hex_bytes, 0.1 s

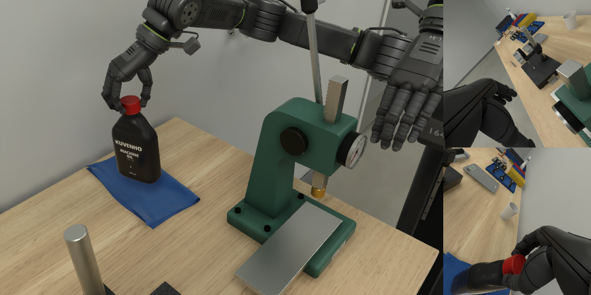R -170 391 659, -8 100 3, -85 -5 -53, 30, tips 12 18 104, 18 59 105, 3 63 105, -11 57 103, -23 57 92. L 231 296 455, 0 100 0, 66 0 75, 81, tips 13 10 103, 18 -89 104, 3 -90 105, -11 -90 102, -24 -88 86. Camera 1513, 0 60 80, 100 0 0

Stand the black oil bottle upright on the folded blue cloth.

7D88028078037EF847CE5800800800800800800800800800800800800800800800800800800800800800000800800800800800800800800800800800800800800800
